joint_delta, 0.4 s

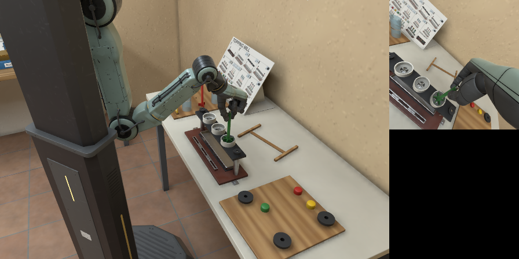R joints 60 -3 135 18 -98 -22, 344 -301 243, 0 0 -100, 87 -50 0, 0, tips 20 43 148, 22 69 150, 9 54 76, -13 52 67. Torso joints 728. Base. Camera -599 -684 898, 71 40 -58, 48 -88 -2

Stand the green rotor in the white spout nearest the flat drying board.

R500498497500505498500t502513496i502488495m500500500r500500500 B500500500
